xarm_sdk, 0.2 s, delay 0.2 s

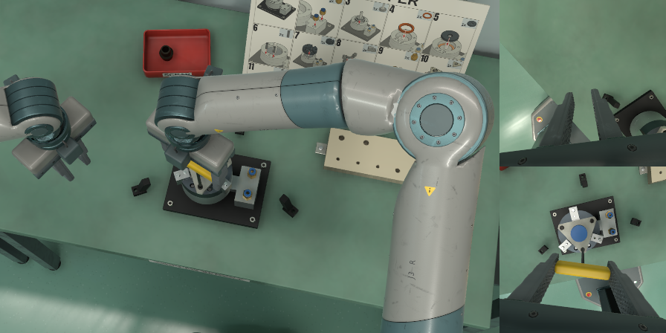R 478 85 216, 0 0 -100, -43 -90 0, 79. L 474 306 159, 0 0 -100, 83 -56 0, 29. Base. Camera 119 -40 1328, 32 3 -95, 13 -99 1
right.set_servo_cartesian([478.4, 84.9, 216.2, 179.9, -0.1, -25.5])
right.set_gripper_position(523)
left.set_servo_cartesian([474.1, 305.7, 159.3, 180.0, -0.2, 55.8])
left.set_gripper_position(192)
base.move(0.0, 0.0, 0.0)

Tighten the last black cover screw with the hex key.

right.set_servo_cartesian([478.1, 85.6, 216.9, 179.9, 0.0, 36.7])
right.set_gripper_position(458)
left.set_servo_cartesian([474.1, 305.6, 159.2, 180.0, -0.2, 55.8])
base.move(-0.1, 0.0, 0.0)
